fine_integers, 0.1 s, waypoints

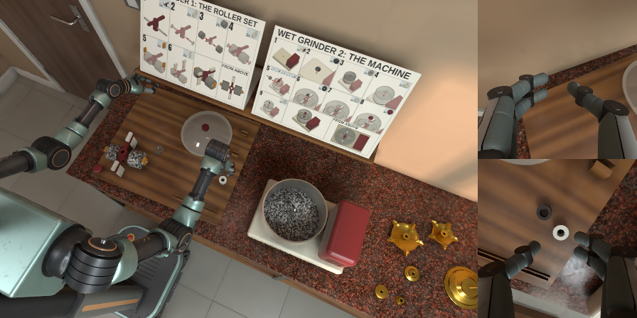R 532 -312 103, 1 2 -100, 52 -85 -1, 45, tips 0 -32 145, 12 31 146, -12 31 146. L 782 135 166, 74 -21 -63, -38 -92 -13, 26, tips 0 22 145, 12 -20 146, -12 -21 146. Base. Camera 166 -554 1300, 35 15 -92, 40 -92 0
53225,-31236,10303,-30057,-8498,-313,4546,0,-3193,14518,1151,3056,14634,-1152,3068,14644,78209,13465,16620,27277,-6265,13206,2555,0,2205,14521,1152,-2031,14644,-1152,-2088,14603,0,0,0

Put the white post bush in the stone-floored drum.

53008,-32096,9981,-30197,-8601,-58,4559,0,-3203,14514,1151,3066,14628,-1151,3079,14638,78248,13471,16597,27255,-6303,13220,2531,0,2118,14586,1152,-2061,14653,-1152,-2025,14574,27,-24,4
